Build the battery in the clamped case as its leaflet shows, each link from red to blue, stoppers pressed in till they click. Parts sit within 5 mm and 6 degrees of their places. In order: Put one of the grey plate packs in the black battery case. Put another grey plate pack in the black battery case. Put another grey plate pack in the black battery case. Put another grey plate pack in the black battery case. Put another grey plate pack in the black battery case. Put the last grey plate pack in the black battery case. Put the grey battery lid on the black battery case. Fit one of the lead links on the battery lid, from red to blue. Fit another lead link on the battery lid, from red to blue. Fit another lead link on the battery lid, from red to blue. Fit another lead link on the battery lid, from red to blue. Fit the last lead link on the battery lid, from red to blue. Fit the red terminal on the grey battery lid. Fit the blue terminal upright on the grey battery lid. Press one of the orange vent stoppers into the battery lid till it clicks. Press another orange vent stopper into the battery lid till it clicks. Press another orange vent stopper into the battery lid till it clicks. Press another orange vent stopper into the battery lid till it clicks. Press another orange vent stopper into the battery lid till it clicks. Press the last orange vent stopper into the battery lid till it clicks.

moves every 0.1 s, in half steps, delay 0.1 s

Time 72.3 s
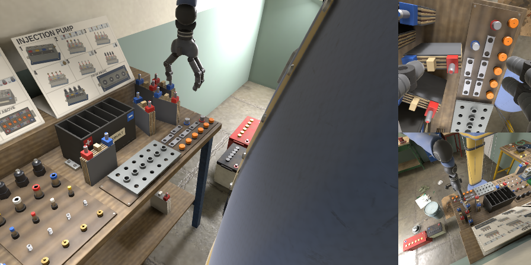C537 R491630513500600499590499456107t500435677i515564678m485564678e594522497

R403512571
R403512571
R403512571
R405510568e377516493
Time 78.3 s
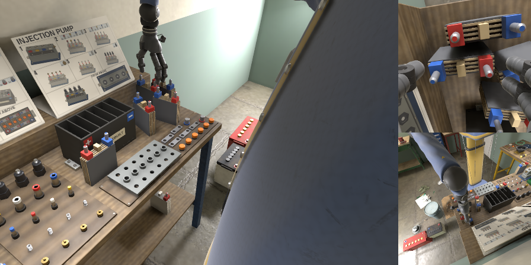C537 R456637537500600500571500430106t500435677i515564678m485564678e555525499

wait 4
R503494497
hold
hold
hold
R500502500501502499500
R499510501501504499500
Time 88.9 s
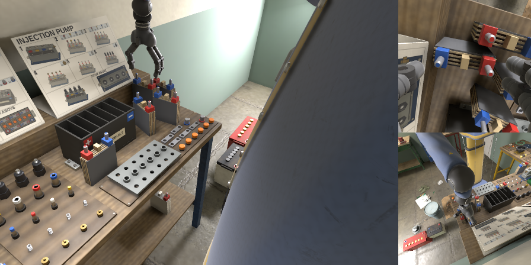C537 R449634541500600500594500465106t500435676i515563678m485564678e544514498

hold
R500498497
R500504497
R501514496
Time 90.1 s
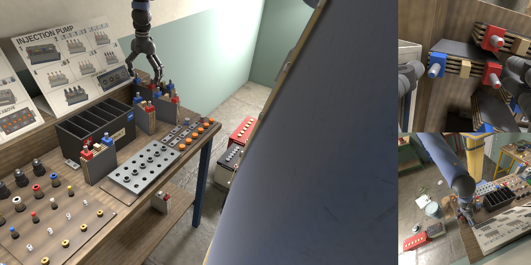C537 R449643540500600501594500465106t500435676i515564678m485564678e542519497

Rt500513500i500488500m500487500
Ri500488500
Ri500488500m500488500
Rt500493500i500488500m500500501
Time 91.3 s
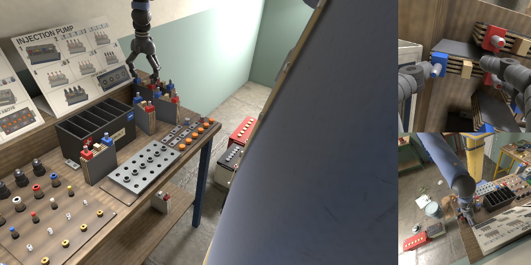C537 R448643541500600500594500465071t500448676i515525674m485559678e542519497

Rm500458494
hold
hold
R503494497
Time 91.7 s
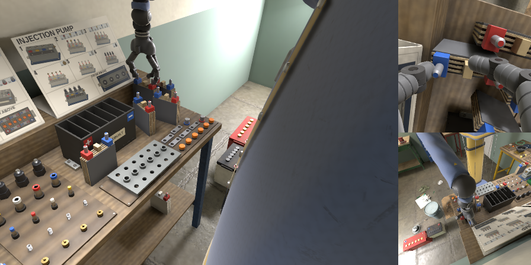C537 R448643541500600501594500465065t500450676i515513672m485560678e542519497

R503490497
R503482497
R503470497
R501446496
R500424494
R497404494
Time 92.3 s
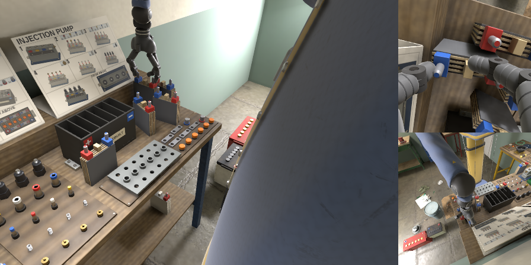C537 R449639541500600501594500465064t500451676i515513672m485561678e544517498

R498384496
R497374494m500455493e496450502
R498378490
R492394479e487448496
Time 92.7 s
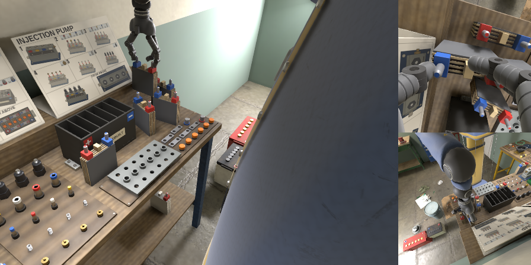C537 R449619540500600501594501465064t500451676i515513672m485561678e547508499

R484410464e481440494
R475430442499500499500e471430490
R467448424499502499500e465430487
R463468407e465448487
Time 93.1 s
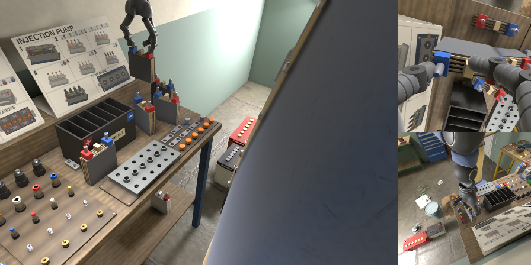C537 R446602534499600501594501465064t500451676i515513672m485561678e547495498

R459478397499502501500e466472490
R457488390e464490492
R457488390497502500500e454482488
R457490387499502499500e447474484
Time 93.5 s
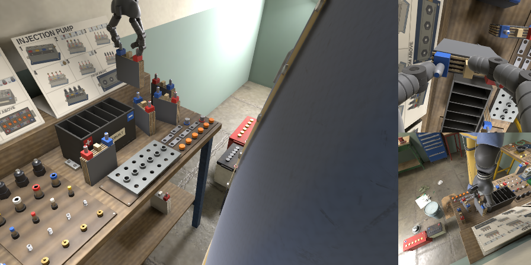C537 R437599514499600502593501463064t500451676i515513672m485561678e542487496

R455488386500502500500e447482484
R454486385499502501500e448492485
R454486387e446500485
R456488389497502500500e438500481
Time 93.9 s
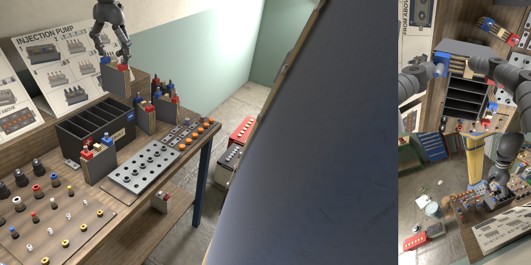C537 R428599491499600502592501462064t500451676i515513672m485561678e533483493

R456490389e437504480
R457490387499504501500e437502477
R457488387e434502475
R456488389499502501500e429500471
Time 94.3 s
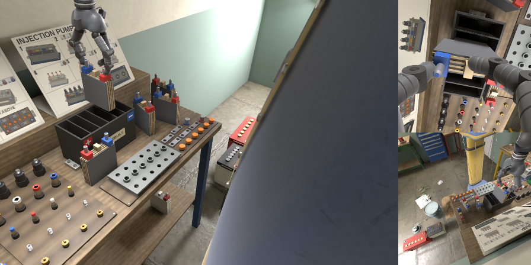C537 R418599468499600502592502460064t500451676i515513672m485561678e520483489

R457490393e431500469
R462494405499502501500e439504471
R471498422e449508475
R482500446e464510483
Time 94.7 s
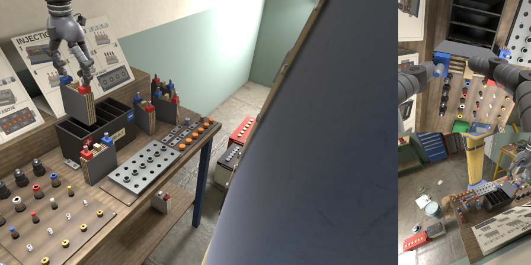C537 R409599447499600502591502458064t500451676i515513672m485561678e506482483

R488500462e475508488
R496498480e487506493
R500496489e490510496
Re496506499
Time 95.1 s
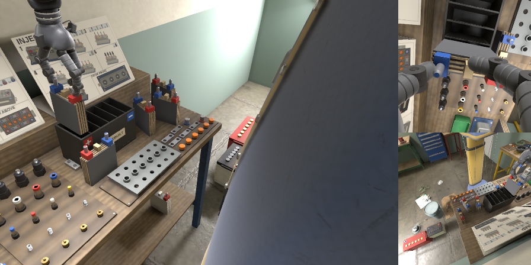C537 R406602439498600502591502458064t500451676i515513672m485561678e501483480

hold
hold
hold
hold
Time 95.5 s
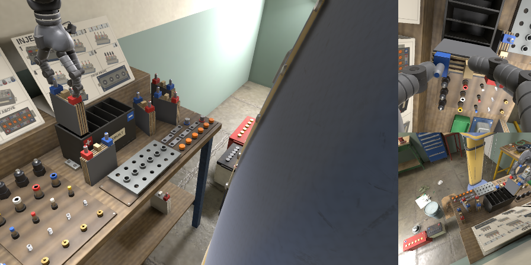C537 R406602438498600502591502458064t500451676i515513672m485561678e500483480

hold
hold
R501492499
R501494499
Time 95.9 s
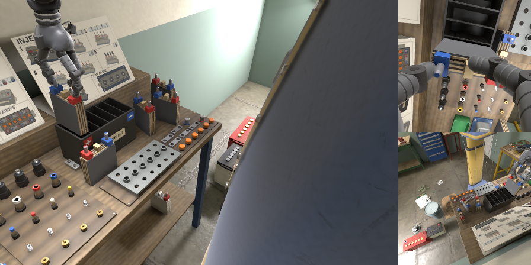C537 R406602438498600502591502458064t500451676i515513672m485561678e501483480

R500494500
R500494500
R501494499
R503494497
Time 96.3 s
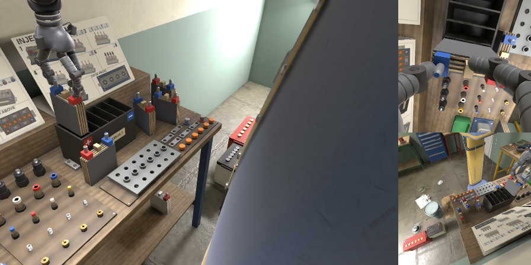C537 R405603439498600502591502458064t500451676i515513672m485561678e501484480

R503494497
R503496497
R504498496
R504496493
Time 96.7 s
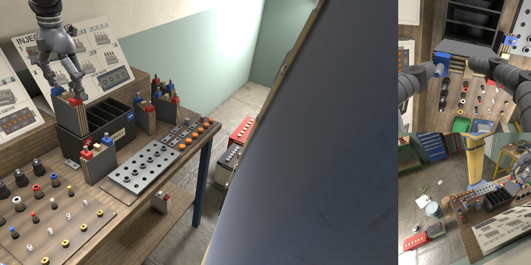C537 R406604439498600502591502458064t500451676i515513672m485561678e501485480

R503496494
R501496496
R500496497499500499500
hold
